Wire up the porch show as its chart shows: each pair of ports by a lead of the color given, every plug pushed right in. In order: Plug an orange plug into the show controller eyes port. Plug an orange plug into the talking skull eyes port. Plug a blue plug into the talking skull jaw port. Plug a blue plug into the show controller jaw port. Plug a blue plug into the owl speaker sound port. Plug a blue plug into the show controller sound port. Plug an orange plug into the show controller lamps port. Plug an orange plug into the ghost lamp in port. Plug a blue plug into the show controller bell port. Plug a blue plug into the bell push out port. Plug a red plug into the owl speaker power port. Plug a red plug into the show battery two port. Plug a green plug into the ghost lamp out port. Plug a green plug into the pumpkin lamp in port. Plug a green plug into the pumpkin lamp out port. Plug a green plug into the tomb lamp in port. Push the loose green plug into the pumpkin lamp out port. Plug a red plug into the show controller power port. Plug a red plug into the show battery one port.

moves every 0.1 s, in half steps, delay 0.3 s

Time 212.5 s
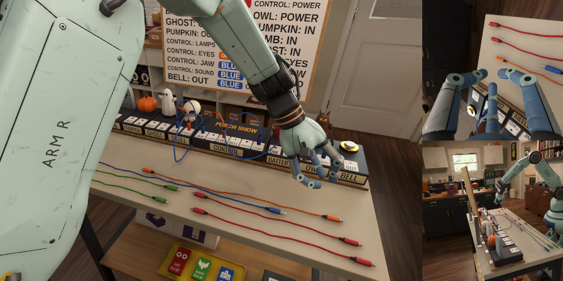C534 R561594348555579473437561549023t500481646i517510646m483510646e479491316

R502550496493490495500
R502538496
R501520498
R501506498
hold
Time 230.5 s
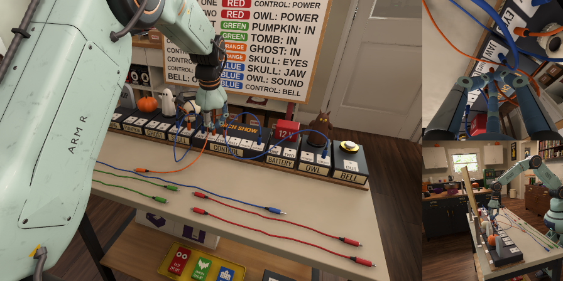C534 R500599417506598517534482592003t500493645i508505647m491507647e469500333

R498458495m496502500
R497446492m498501500
R487440479499502502500m501499500
R477440468498504504500m502499500
R470444463492518514500
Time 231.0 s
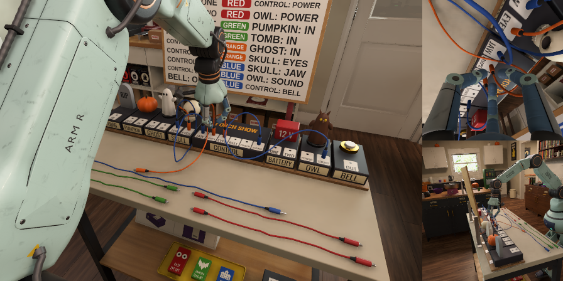C534 R500593416506598516534483592024t500481646i517510646m482510646e468497331

R466456463483532523500
R460476463481536529500
R453492462480538531500
R449508462480538531500
R445520465480538531500
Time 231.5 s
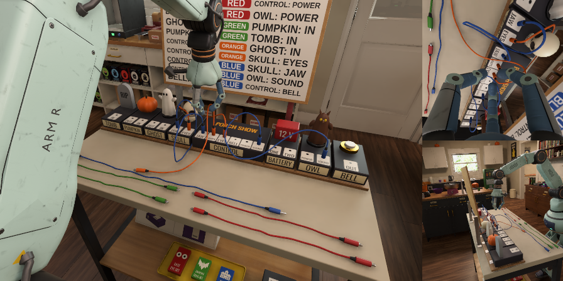C534 R493578408498599511547491588023t500480646i517510646m483510646e465491324

R447524466482538531500
R447526466482540531500
R449526467481538529500
R447526466481538529500
R449530467482538531500
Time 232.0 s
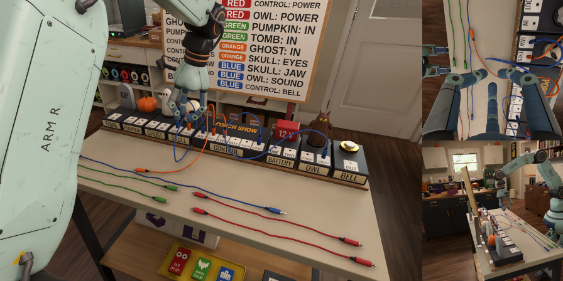C534 R478580398472596499573522564023t500481646i517510646m483510646e466490323

R451536467482538531500
R460546471483538530500
R468554477483538530500
R477562483483538530500
R486566487483536528500
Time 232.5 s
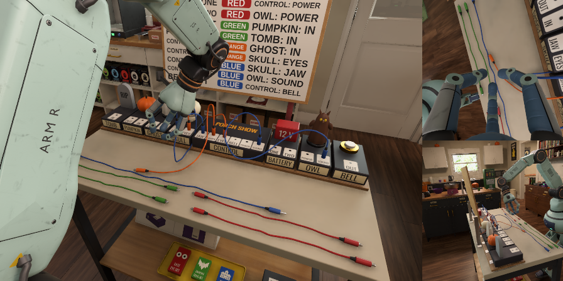C534 R463587389446584499580552529023t500481646i517510646m483510646e467490322

R491564490487526520500
R494560493493516512500
R495550496498508505500
R495538496
R498520499
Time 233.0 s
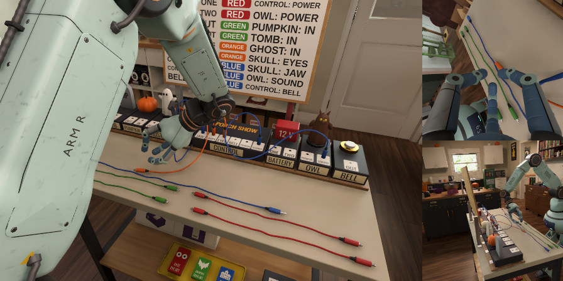C534 R456604385428568508568573494023t500481646i517510646m483510646e474497328

R500506500
hold
hold
hold
hold
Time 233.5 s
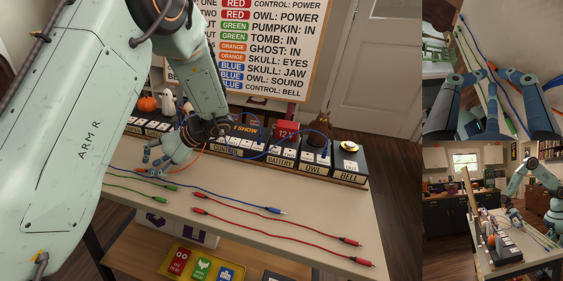C534 R455612384426567510566575491023t500481646i517510646m483510646e476501332

hold
R497500501
R493502501
R490502502500498500500
R488502501
R488502501
R490502502
R490504502500498500500
